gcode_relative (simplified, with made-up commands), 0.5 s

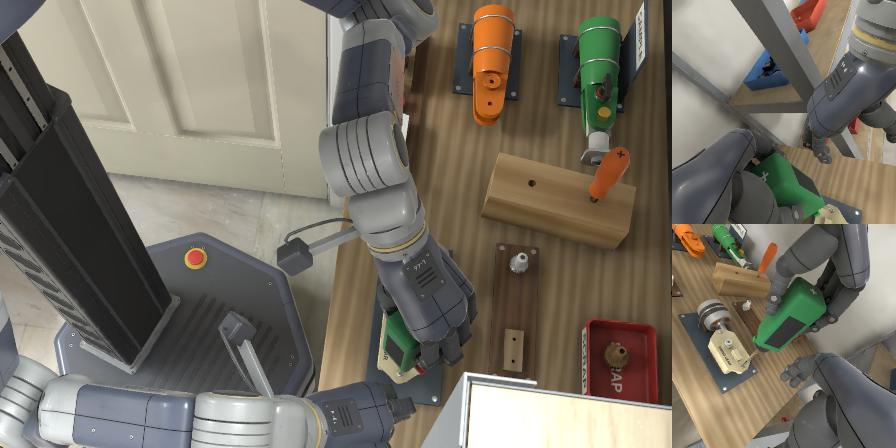R 419 -109 997, 0 0 -100, 70 71 0, 81, tips 15 -1 125, 24 95 125, 6 95 125, -10 40 66, -21 39 60. L 439 -7 1056, 0 -4 -100, -91 42 -2, 36, tips 15 -21 124, 22 -72 126, 4 -72 125, -13 -63 120, -28 -67 110. Base. Camera 484 -277 1935, -18 36 -91, 89 46 1

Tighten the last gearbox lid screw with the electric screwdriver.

T1 G91 G1 X0.0 Y0.0 Z0.0 A0.0 B0.0 C0.0 S80.1
T2 G91 G1 X0.0 Y-0.4 Z-1.5 A0.0 B0.0 C0.0 S21.1
